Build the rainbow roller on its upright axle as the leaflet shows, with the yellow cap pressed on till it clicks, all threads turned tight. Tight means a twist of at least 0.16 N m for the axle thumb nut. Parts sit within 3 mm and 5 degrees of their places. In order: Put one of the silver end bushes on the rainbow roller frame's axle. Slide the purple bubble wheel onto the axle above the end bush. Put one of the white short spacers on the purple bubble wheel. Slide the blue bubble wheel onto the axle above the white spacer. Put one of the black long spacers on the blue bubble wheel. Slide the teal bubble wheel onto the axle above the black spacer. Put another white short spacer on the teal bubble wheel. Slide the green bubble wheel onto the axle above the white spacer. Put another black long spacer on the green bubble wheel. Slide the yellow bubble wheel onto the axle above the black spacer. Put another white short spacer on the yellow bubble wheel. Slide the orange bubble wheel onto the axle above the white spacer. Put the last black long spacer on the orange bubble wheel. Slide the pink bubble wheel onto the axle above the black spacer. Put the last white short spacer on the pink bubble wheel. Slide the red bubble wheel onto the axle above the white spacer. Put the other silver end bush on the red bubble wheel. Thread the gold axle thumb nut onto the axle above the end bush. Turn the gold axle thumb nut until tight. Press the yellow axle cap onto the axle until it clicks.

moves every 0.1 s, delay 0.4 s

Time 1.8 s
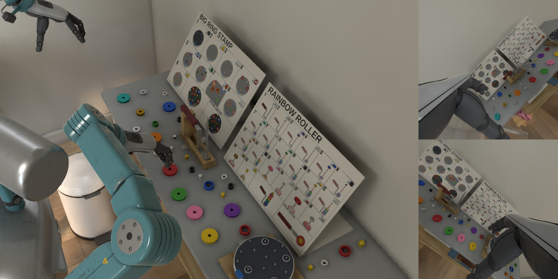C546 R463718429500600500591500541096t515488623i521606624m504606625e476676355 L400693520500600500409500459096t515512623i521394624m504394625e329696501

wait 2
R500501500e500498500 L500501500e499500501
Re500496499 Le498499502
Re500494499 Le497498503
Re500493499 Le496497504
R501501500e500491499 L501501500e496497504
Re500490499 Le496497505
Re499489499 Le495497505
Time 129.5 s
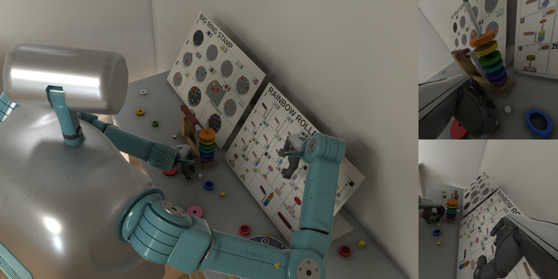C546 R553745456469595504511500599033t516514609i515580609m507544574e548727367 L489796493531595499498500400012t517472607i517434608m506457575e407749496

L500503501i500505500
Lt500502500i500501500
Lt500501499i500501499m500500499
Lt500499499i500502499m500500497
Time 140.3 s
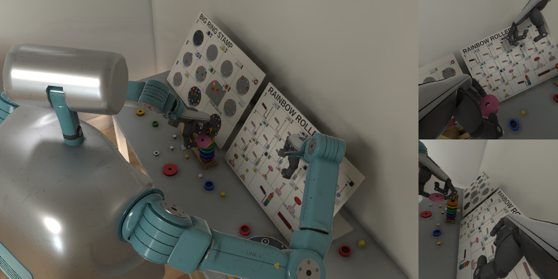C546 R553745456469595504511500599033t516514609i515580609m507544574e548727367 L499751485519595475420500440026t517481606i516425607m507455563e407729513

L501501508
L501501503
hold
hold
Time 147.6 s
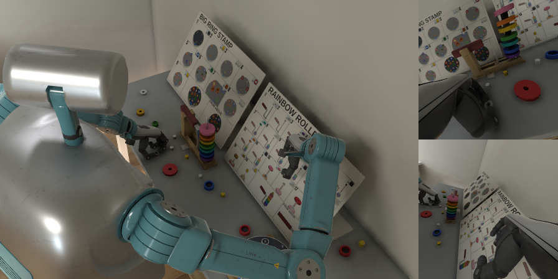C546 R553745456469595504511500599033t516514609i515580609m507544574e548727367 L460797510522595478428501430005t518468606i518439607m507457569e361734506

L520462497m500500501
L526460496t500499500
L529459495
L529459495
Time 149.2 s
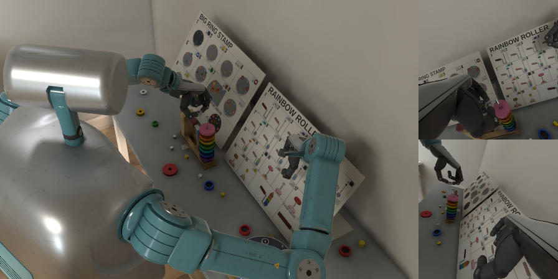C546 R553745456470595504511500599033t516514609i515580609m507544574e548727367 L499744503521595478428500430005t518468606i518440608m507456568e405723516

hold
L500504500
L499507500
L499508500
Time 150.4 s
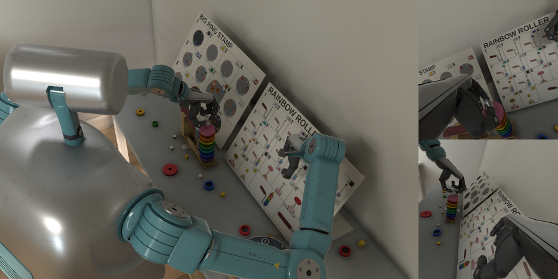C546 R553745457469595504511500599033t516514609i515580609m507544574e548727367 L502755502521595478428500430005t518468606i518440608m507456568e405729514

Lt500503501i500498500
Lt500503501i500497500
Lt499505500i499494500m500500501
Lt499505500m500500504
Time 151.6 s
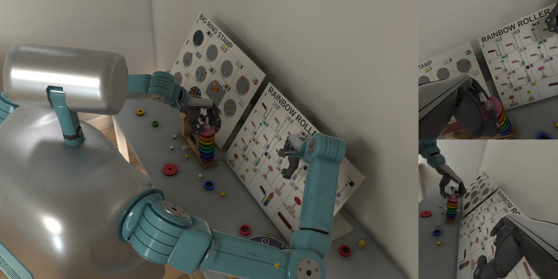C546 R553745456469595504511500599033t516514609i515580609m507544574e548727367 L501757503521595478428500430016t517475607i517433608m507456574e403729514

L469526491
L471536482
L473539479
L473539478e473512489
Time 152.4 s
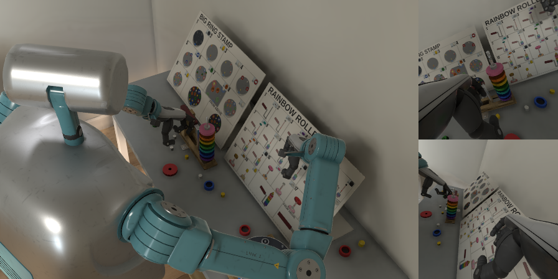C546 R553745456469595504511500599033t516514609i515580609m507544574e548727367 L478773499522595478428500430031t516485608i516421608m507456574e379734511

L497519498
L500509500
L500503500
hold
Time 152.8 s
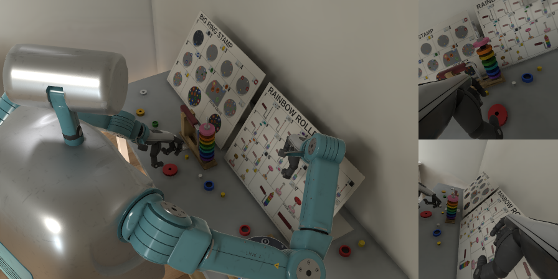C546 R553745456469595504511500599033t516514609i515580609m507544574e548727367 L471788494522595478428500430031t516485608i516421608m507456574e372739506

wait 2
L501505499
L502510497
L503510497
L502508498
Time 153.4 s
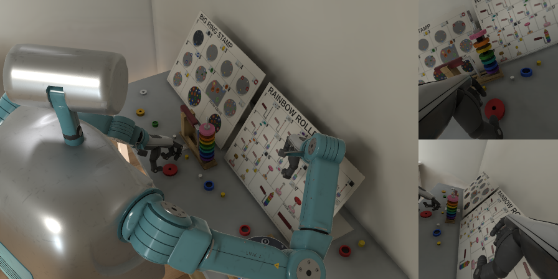C546 R553745456469595504511500599033t516514609i515580609m507544574e548727367 L471791494522595478428500430031t516485608i516421608m507456574e372740505

L501508499
L501508498t500498499i500503500
L502505499t500496499i500505500
L501504500
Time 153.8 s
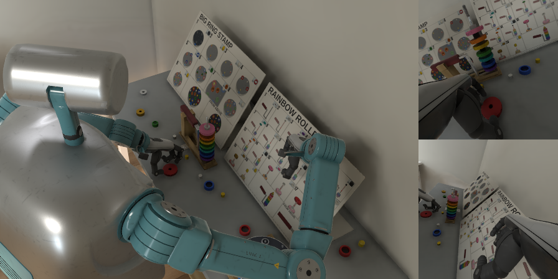C546 R553745456469595504511500599033t516514609i515580609m507544574e548727367 L472794493522595478428500431031t516485608i516421608m507456574e373742504

hold
Lt500497499i500502499
Lt500495499i501504499m500500497
Lt500495499
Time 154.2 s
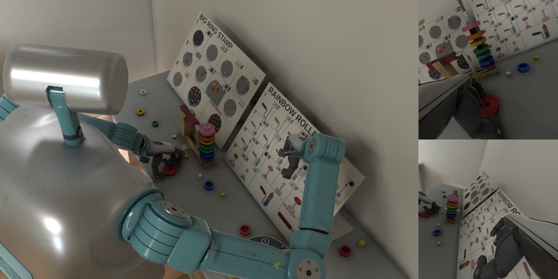C546 R553745456469595504511500599033t516514609i515580609m507544574e548727367 L473796492522595478428500431028t516483607i516424608m507456574e373743503

Lm500500497
Lm500500497
L500502500m500500497
L500499500
L500493500m500500497
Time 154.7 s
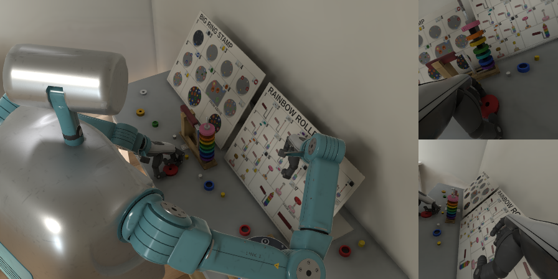C546 R553745456469595504511500599033t516514609i515580609m507544574e548727367 L473797492522595478428500430026t517481606i517424607m507456571e373743503

L500483500e500492507
L500475500
L501470501i500505499m500500497
L503466501
L506464502
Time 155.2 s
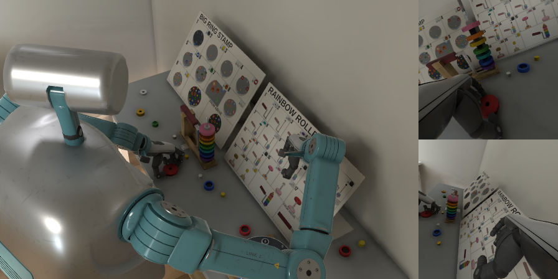C546 R553745457469595504511500599033t516514609i515580609m507544574e548727367 L473795492522595478428500430026t516481606i517424608m507456567e373742504

L510463504m500499498
L516460506e521487513
L521457507e528485514
L524457508e531485513
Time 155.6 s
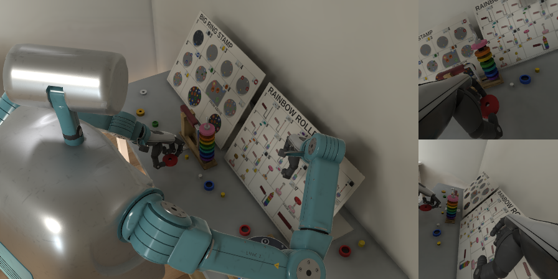C546 R553745457469595504511500599033t516514609i515580609m507544574e548727367 L473783492522595478428500430026t516481606i516424608m507456564e374739507

L525457509
L526458509
L528461509
L530473510
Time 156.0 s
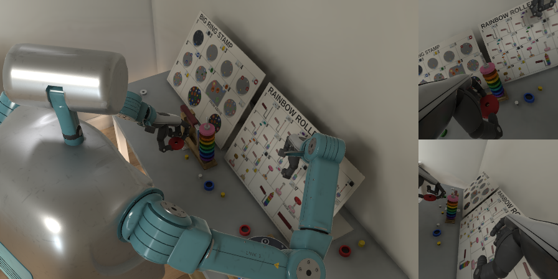C546 R553745456469595504511500599033t516514609i515580609m507544574e548727367 L481763495522595478428500430026t516481606i516424608m507455562e386732513

L531485511
L524495509
L515500505
L507502502
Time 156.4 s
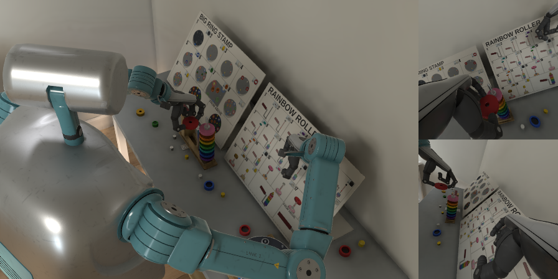C546 R553745456469595504511500599033t516514609i515580609m507544574e548727367 L493746499521595478428500431026t516481606i516424608m507455562e401726516

hold
hold
hold
L499503500
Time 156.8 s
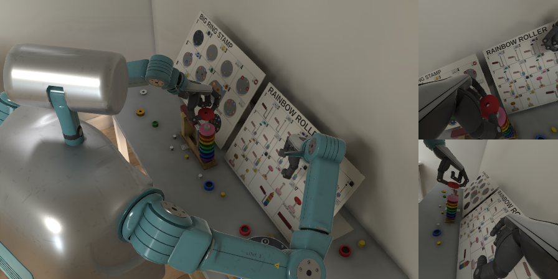C546 R553745457469595504511500599033t516514609i515580609m507544574e548727367 L501744502521595478428500431026t516481606i516424608m507455562e407724515

L499507500
L499512500
L500517500
L500521500
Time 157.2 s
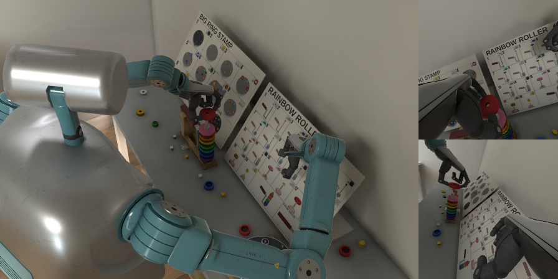C546 R553745456469595504511500599033t516514609i515580609m507544574e548727367 L502745502522595478428500430026t516481606i516424608m507455562e408725515

L500523500t500497500i501504499e494507497
L500515500t500499500i500501500
L500506500t500501500i500499500
Lt499501500
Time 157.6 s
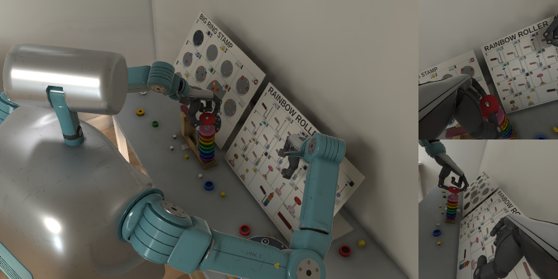C546 R553745456469595504511500599033t516514609i515580609m507544574e548727367 L502752502521595478428500430026t516481606i516424608m507455562e406728514

Lt499502501i500498500
Lt500503501i500498501
Lt500503502i499497502
L499499501m500501502
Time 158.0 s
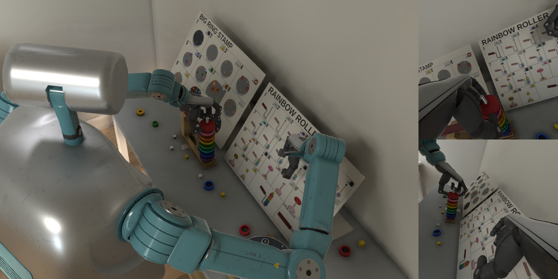C546 R553745456469595504511500599033t516514609i515580609m507544574e548727367 L502756502522595478428500430028t516482607i516423608m507455562e405729513

L496494504m500501506
L490490510t500498498i500503498m499501512
L481489521t500496498i501509498
L472492531500499500500t501496498i501505498
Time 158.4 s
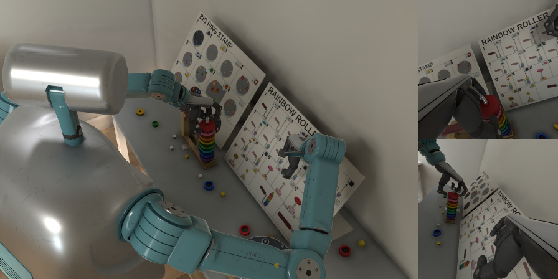C546 R553745456469595504511500599033t516514609i515580609m507544574e548727367 L502756502522595478428500430033t516485608i515420610m507455563e405729513

L469501537499496500500t501496499
L469510539499493500500t501495500i501504500
L470515540500492500500
L471517541500492500500t500497500
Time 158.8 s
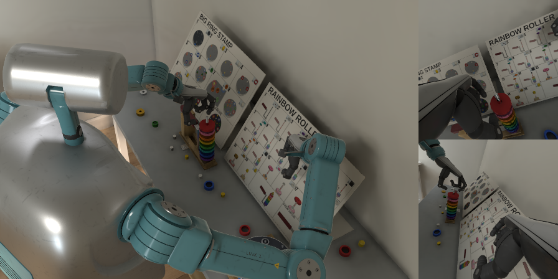C546 R553745456469595504511500599033t516514609i515580609m507544574e548727367 L494751511522595478429500430026t516482607i516426608m506456574e396726516

L471518541500493500500t500498500i500501500e472495499
L471518540501493500500e475494499
L471518540501492500500t500501499i500502499m500500499
L471518540500492500500t500499499i500504499m501500497
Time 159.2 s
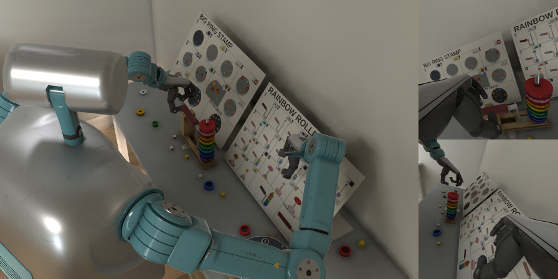C546 R553745456469595504511500599033t516514609i515580609m507544574e548727367 L481757528524595480437500423020t517478607i517430608m506456575e382726516

L471518540500492500500t500499500i499500500m501500500
L471518540500492500500i500499500m500500501
L471518540500492500500
L472518540500492500500i500499500
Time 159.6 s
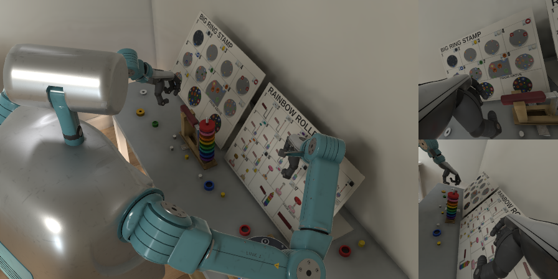C546 R553745456469595504511500599033t516514609i515580609m507544574e548727367 L471764544526595483445500417019t517477606i517431607m506456574e374724516

L472518540501492501500
L471518540501492501500
L471518540501492500500e503499501
L472519539500492500500
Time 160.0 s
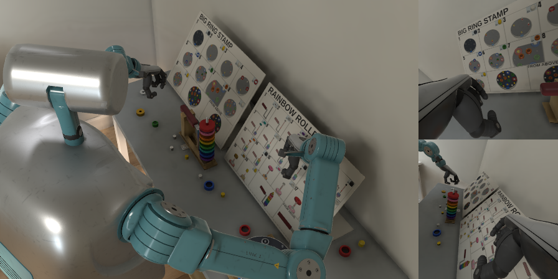C546 R553745456469595504511500599033t516514609i515580609m507544574e548727367 L457773564528595486456499410017t517476607i517430607m506456574e368724514

L477522532500493500500
L484526523501495500500
L491523512501496500500
L497516505
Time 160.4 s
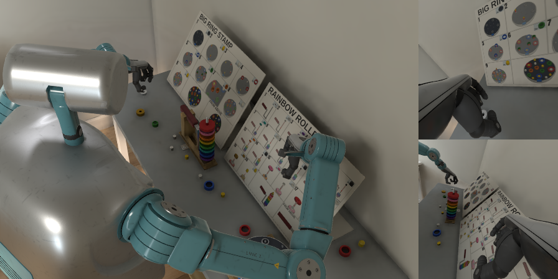C546 R553745456470595504511500599033t516514609i515580609m507544574e548727367 L445781581529595489467499406017t517476607i517430607m506456574e370724515

L500508501
L500503500
hold
hold
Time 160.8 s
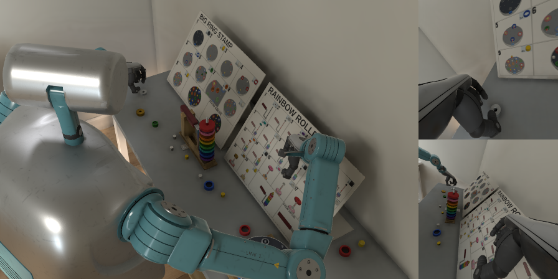C546 R553745456469595504511500599033t516514609i515580609m507544574e548727367 L440790588530595491472500404017t517476607i517430607m506456574e374727514

hold
L502505499
L503510498
L503511498
L502509499
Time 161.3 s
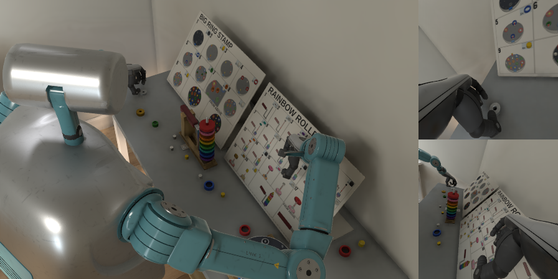C546 R553745456469595504511500599033t516514609i515580609m507544574e548727367 L440791588530595491472500404017t517476607i517430607m506456574e374728514

L502508499
L503508499t500497500i500503500
L502506500t501495500i501505500
hold
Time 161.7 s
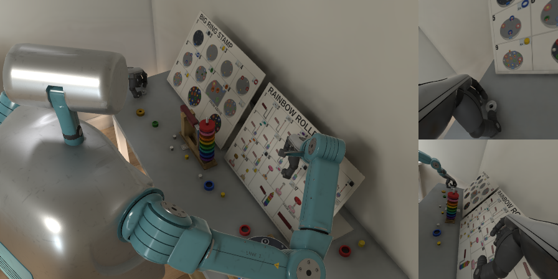C546 R553745456469595504511500599033t516514609i515580609m507544574e548727367 L441795587530595491472500404017t517476607i517430607m506456574e376729514

L500504500i501505500
Li500505500
L500503500t499502500i499500500
Lt499500500i500501499m500500498
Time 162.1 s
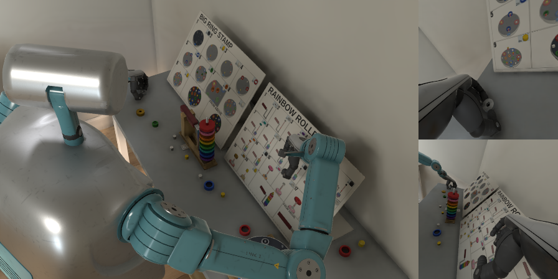C546 R553745456469595504511500599033t516514609i515580609m507544574e548727367 L442797587530595491472500404014t517474606i518433608m506456574e378730513

Lt499499499i500502498m500500497
Lt500497500i501503499
Lm500500497
Lm500500497
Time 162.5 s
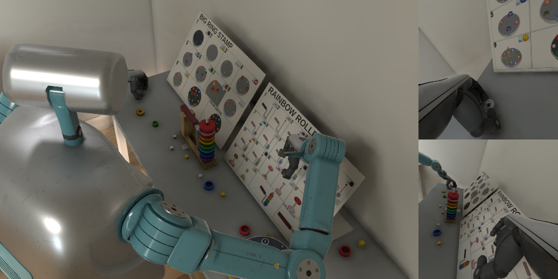C546 R553745456469595504511500599033t516514609i515580609m507544574e548727367 L442797587530595491472500404012t518473606i518436607m506456574e378730513

L500502500i500504499m500500497
L500499500t499498499m500500497
L500493500m500500497
L502483498m500500497
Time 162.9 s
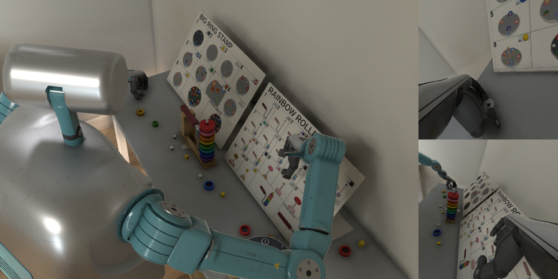C546 R553745456469595504511500599033t516514609i515580609m507544574e548727367 L442797587530595491472500404010t518472606i518436607m506456570e378730513

L504474494t500500499i501503499
L513472483500503500500m501500500
L521474472500506500500m500500501
L525476465500507500500t500499500i500503499m500500502
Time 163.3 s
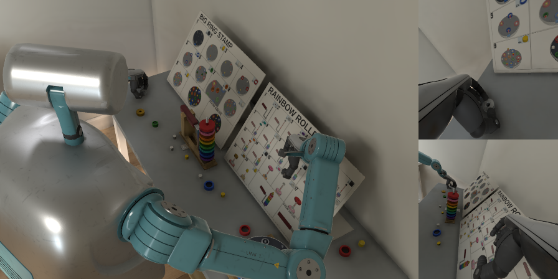C546 R553745457469595504511500599033t516514609i515580609m507544574e548727367 L442793587530595491472500404010t518471606i518436608m506456566e376729514

L527476463499507500500e493492502
L528476462499508500500
L528477462500508500500t500498499
L528478462500507500500i501504499m500500499
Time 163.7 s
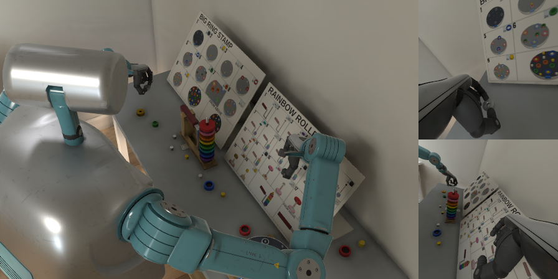C546 R553745457469595504511500599033t516514609i515580609m507544574e548727367 L449783578529595490467500406011t518472606i518436608m506456566e371727514

L528477463499507500500i501504498m500500498
L528476463499508500500t499498499
L528477462499508500500m500499498
L528477462500507500500
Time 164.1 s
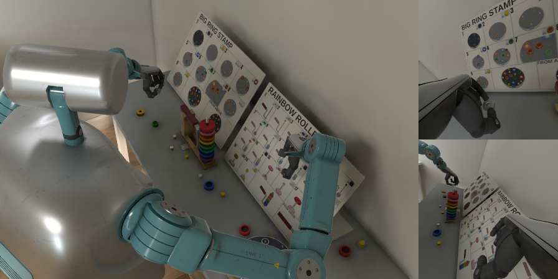C546 R553745456469595504511500599033t516514609i515580609m507544574e548727367 L460773561528595487457501410010t518471606i518436608m506456568e369724514

L528477463500507500500e520498505
L528477463499507500500e523497505
L528478462499508500500e526498504
L528477462500508500500t500499499e528499504
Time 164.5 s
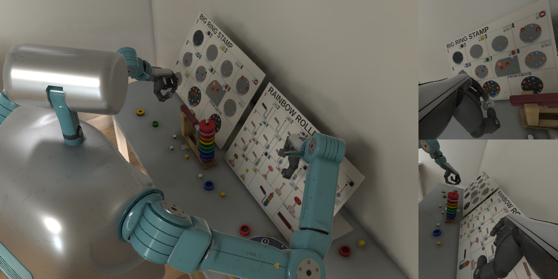C546 R553745456469595504511500599033t516514609i515580609m507544574e548727367 L473762542526595484447500415010t518471606i518436608m506455565e376725516

L528477463500507500500i500503499m500501501e531498503
L528478463500507500500m500501502e533497501
L528480462499507500500t499500500e534496499
L526488464499506500500m500500502e533498497
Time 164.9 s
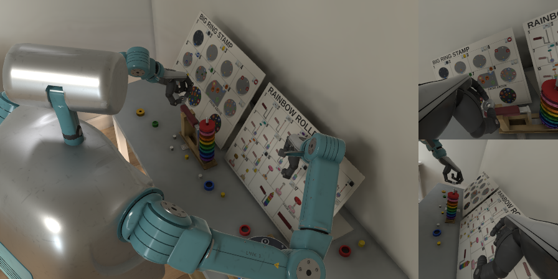C546 R553745456469595504511500599033t516514609i515580609m507544574e548727367 L485752526524595481437500422010t518471606i518436608m506455565e387724518

L524496469500505500500
L517500477
L510501485
L505501493500501499500
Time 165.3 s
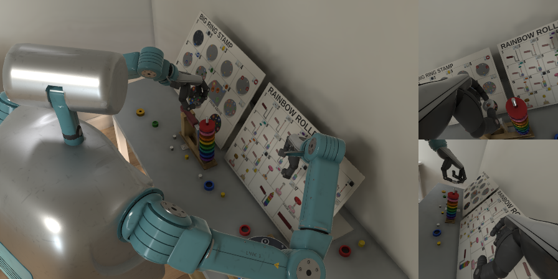C546 R553745456469595504511500599033t516514609i515580609m507544574e548727367 L497744509522595478430500428010t517472607i518436608m506456567e401723517

hold
L500501500
hold
hold
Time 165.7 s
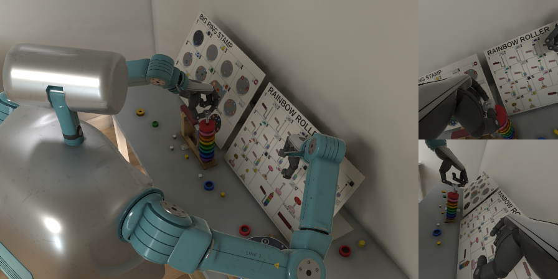C546 R553745456469595504511500599033t516514609i515580609m507544574e548727367 L502744502521595478428500430011t517472607i518436608m506456568e407723516

L500503500
L499507500
L499510501
L500512500
L500517500
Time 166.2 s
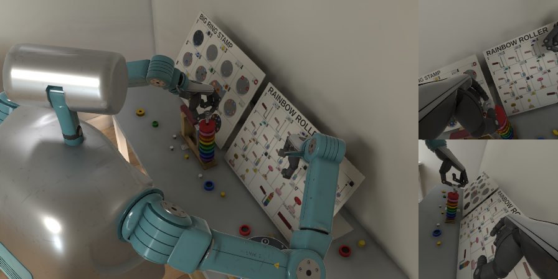C546 R553745456469595504511500599033t516514609i515580609m507544574e548727367 L502744502522595478428500431011t517472607i518436608m506456568e407724515

L500519500t500499499i500502499
L500513500i500501500
L500505500t500501500i500499500
Lt500502500
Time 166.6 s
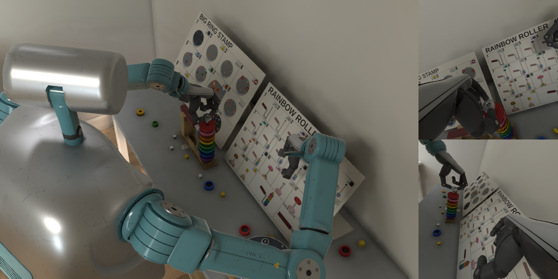C546 R553745456469595504511500599033t516514609i515580609m507544574e548727367 L502748502522595478428500431011t517472607i518436608m506456568e406726515

Lt500503500i500498499
Lt500503501i500497500
Lt499505500i499494500m500500501
Lt499503500m500500504
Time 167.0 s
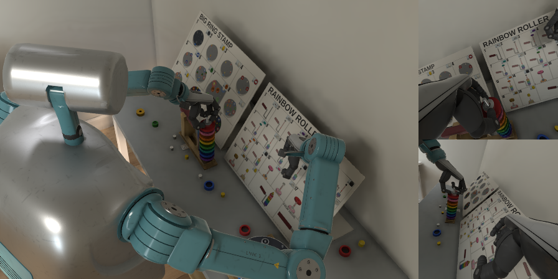C546 R553745456469595504511500599033t516514609i515580609m507544574e548727367 L502754502522595478428500431011t517472606i517436608m506456568e405728514

Lm500501505
Lm500500505
L500499500m500500503
L500493500
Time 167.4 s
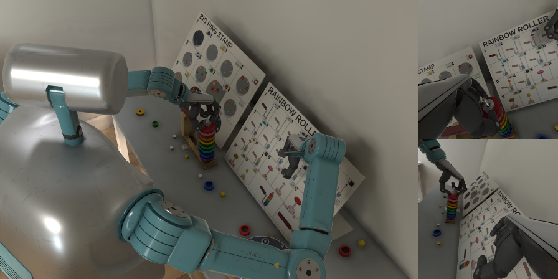C546 R553745456469595504511500599033t516514609i515580609m507544574e548727367 L502754502522595478428500431018t517476607i517431608m506456568e405728514

L500484500m500500501
L500472500
L500464500e509480507
L500464500500500501500
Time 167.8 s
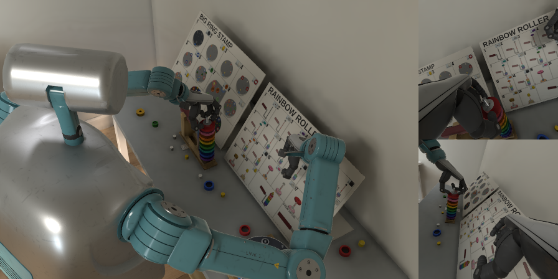C546 R553745456469595504511500599033t516514609i515580609m507544574e548727367 L502753502522595478428500431020t516477607i517429608m506456574e405728514

L500470500
L500479500
L500487500
L500494500
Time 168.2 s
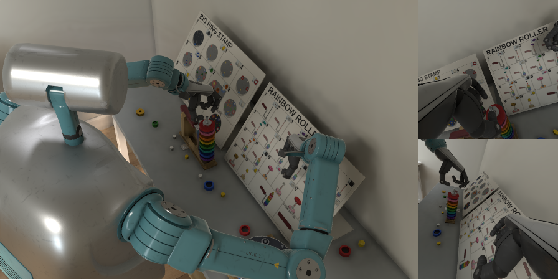C546 R553745456469595504511500599033t516514609i515580609m507544574e548727367 L502741502522595478428500431020t516477607i517429608m506456574e408721516

L500498500
hold
hold
Lt501500501i500499502m500500501
